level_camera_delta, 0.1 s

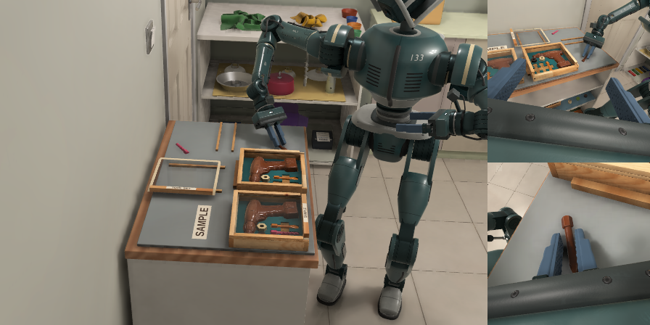R 155 1007 1835, 39 66 -64, -85 0 -52, 18. L 482 749 1505, -83 25 50, 53 10 84, 110. Base. Camera 1032, 2 51 86, 100 -3 0

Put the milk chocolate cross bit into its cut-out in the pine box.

R499504501501500501497 L499500500 B500500500
